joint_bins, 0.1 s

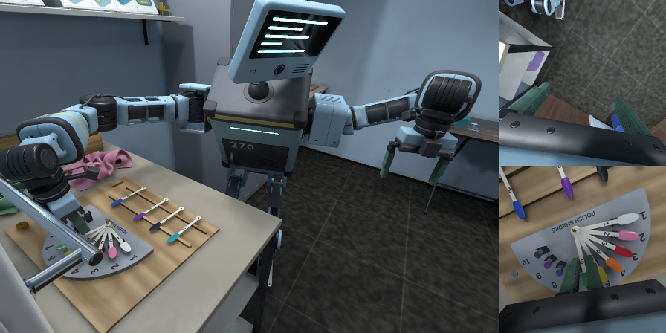R joints 135 43 -100 63 108 -97 51, 611 -359 73, -18 11 -98, 52 85 0, 13. L joints 35 111 23 112 118 -101 29, 392 436 231, 0 0 -100, 0 100 0, 110. Torso joints 262. Base. Camera 1006 107 548, -86 -12 -50, -17 98 7

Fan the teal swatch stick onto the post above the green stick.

128 129 130 142 128 129 138 50 128 128 128 128 128 128 128 255 128 128 128 128
